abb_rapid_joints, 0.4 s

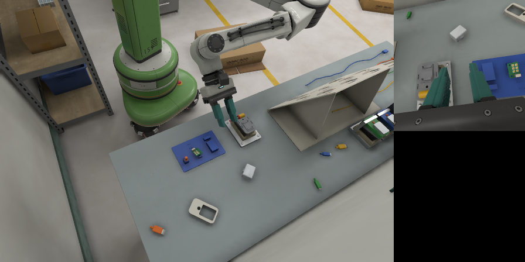R joints -21 89 97 133 -36 -92 82, 727 -241 892, 73 -19 -66, -25 -97 0, 34. Torso joints 330. Camera 926 -626 1499, -33 40 -85, 70 71 7
MoveAbsJ [-21.3,88.6,97.1,132.5,-35.9,-92.4,82.2], vmax, fine, tool0;
g_MoveTo 33.9;
Set_torso [329.9];

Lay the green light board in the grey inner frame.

MoveAbsJ [-4.8,84.0,98.0,122.2,-29.7,-100.2,77.6], vmax, fine, tool0;
g_MoveTo 37.8;
